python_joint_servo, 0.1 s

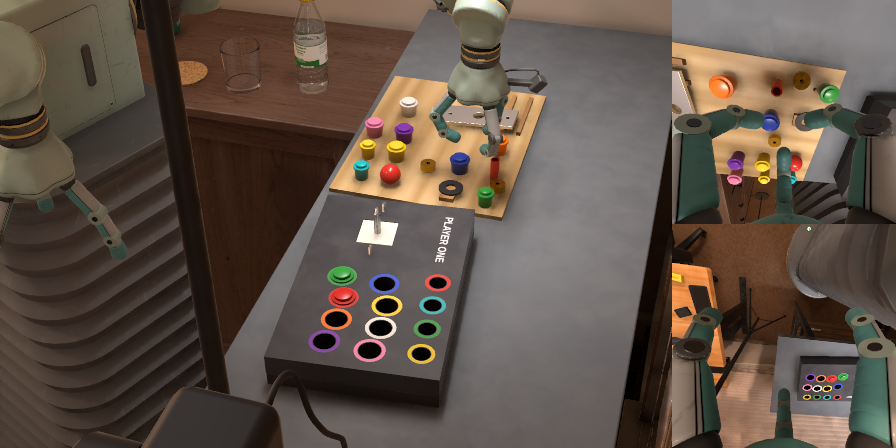R joints 103 42 -72 138 -107 125 146, 305 -168 274, 0 0 -100, 0 100 0, 142, tips 0 -82 147, 71 41 147, -71 41 147. L joints 66 81 -72 94 -126 103 -48, 403 540 83, -1 0 -100, 88 -48 0, 48, tips 0 33 133, 28 -16 133, -28 -16 133. Torso joints 410. Base. Camera 1208 -625 1022, -55 57 -61, 74 67 -5
right.servo_j([1.796, 0.738, -1.250, 2.405, -1.866, 2.181, 2.545])
right.gripper.move(0.142)
right.move_thumb(0.000, -0.082, 0.147)
right.move_index(0.071, 0.041, 0.147)
right.move_middle(-0.071, 0.041, 0.147)
left.servo_j([1.159, 1.408, -1.257, 1.643, -2.198, 1.790, -0.832])
left.gripper.move(0.048)
left.move_thumb(0.000, 0.033, 0.133)
left.move_index(0.028, -0.016, 0.133)
left.move_middle(-0.028, -0.016, 0.133)
torso.move(0.410)
base.move(0.000, 0.000, 0.000)

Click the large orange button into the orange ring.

right.servo_j([1.796, 0.739, -1.250, 2.404, -1.867, 2.181, 2.544])
left.servo_j([1.119, 1.431, -1.264, 1.427, -2.132, 1.710, -1.018])
left.gripper.move(0.049)
